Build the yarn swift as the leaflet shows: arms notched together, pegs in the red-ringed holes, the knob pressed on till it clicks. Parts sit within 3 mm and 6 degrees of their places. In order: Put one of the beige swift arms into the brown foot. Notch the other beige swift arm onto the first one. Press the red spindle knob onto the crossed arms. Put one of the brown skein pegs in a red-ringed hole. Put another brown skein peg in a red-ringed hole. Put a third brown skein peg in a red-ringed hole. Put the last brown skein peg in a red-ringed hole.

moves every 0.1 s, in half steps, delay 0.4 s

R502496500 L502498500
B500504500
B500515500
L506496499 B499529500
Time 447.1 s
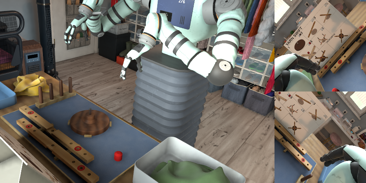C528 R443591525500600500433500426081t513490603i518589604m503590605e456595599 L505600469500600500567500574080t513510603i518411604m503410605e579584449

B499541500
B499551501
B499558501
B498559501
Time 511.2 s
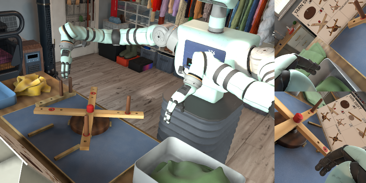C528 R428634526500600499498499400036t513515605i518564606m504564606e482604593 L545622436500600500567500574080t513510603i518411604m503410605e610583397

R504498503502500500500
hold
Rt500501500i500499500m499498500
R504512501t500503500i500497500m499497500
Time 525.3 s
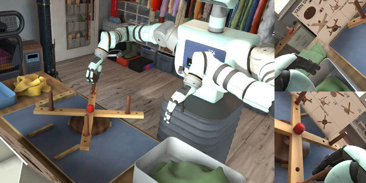C528 R463637519500600500440500420009t514529604i518551605m502550604e496601610 L545622436500600500567500574080t513510603i518411604m503410605e610583397

hold
hold
R499502504495500495500
R497508508491500491500
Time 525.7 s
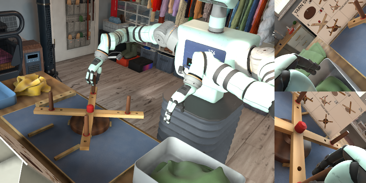C528 R463639519500600500440500420009t514529604i518551605m502550604e496602609 L545622436500600500567500574080t513510603i518411604m503410605e610583397

R499510506493500495500e514524502
R502508502e507520495
R502504500
hold
hold
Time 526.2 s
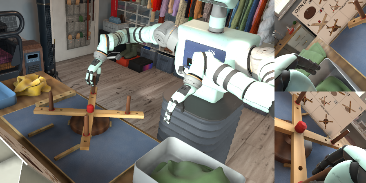C528 R463640520504600496440499420009t514529604i518551605m502550604e498604610 L545622436500600500567500574080t513510603i518411604m503410605e610583397

hold
Rt499500500i499500500m501500501
R502494500t500499500i500499500m500499500
Ri500501500m500501500
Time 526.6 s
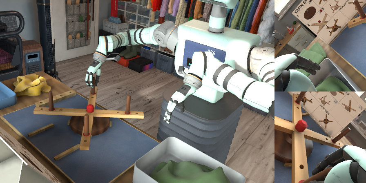C528 R463642520504600495440498420009t514529604i518551605m502550604e500607610 L545622436500600500567500574080t513510603i518411604m503410605e610583397

Rt500499500i500502500m499501499
Rt500499500i500503500m500503500
Rt500497500i500503500m500503500
Rt500491500i500508500m500509500
Rt500489500i500510500m501511501
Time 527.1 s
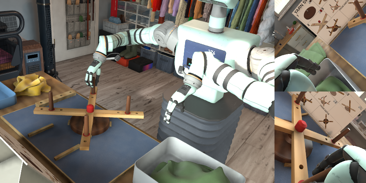C528 R462641520504600495440498420012t513527605i518552606m502551605e499607610 L545622436500600500567500574080t513510603i518411604m503410605e610583397

R504494501t500499500i500501500m501501501
R504480501t500497500i500502500m501502501
R504462501t500493500i500506500m501506500
R502440498t499486500i500513500m501514500
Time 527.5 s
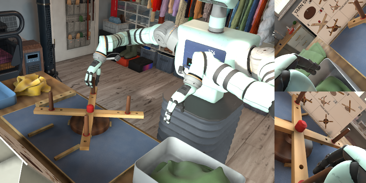C528 R462641520504600495440498420019t513524605i518556606m502555605e500607610 L545622436500600500567500574080t513510603i518411604m503410605e610583397

R502424500t499485500i500514500m500515500
R506420503
R512422504m500505499
R514436504e492474499
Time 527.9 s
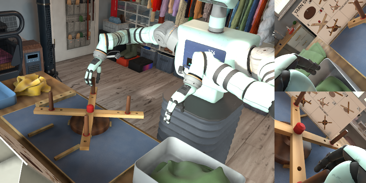C528 R463639520504600495440498420028t513519605i518560606m503560606e499604610 L545622436500600500567500574080t513510603i518411604m503410605e610583397

R514454504
R508474501
R504490501
hold
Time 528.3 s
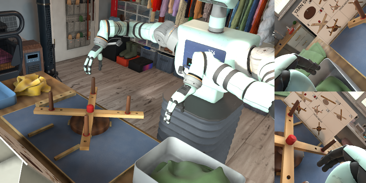C528 R463621521504600495440498420059t512504605i518575606m503575606e496594611 L545622436500600500567500574080t513510603i518411604m503410605e610583397

hold
hold
hold
hold
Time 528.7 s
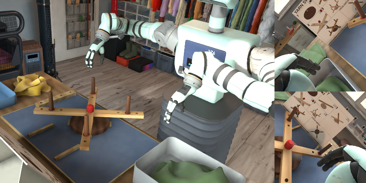C528 R465615521504600495440498420060t512503605i518575606m503576605e495592611 L545622436500600500567500574080t513510603i518411604m503410605e610583397

hold
hold
hold
hold
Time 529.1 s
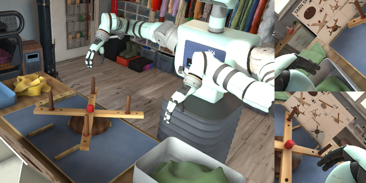C528 R465616521504600495440498420060t512503605i518575606m503576605e495592611 L545622436500600500567500574080t513510603i518411604m503410605e610583397

hold
hold
hold
hold
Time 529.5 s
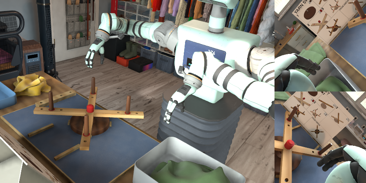C528 R465616521504600495440498420060t512503605i518575606m503576605e495592611 L545622436500600500567500574080t513510603i518411604m503410605e610583397

done
